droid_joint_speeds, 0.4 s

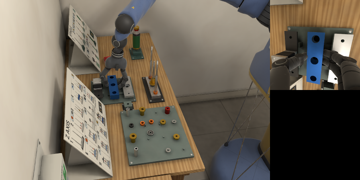R joints 111 33 -126 93 -60 8 -32, 889 -250 33, 17 0 -99, -99 0 -17, 43, tips 0 -33 176, 15 32 177, -15 32 178. Torso joints 555. Base. Camera 961 933 976, -12 -76 -64, -99 16 0

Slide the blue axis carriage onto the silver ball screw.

[0.11, 0.02, -0.01, 0.07, -0.05, 0.06, 0.03, 0.82, 0.000, 0.000, 0.000, 0.000, 0.000, 0.000, 0.000, 0.000, 0.000, -0.002, 0.000, 0.000, 0.000]
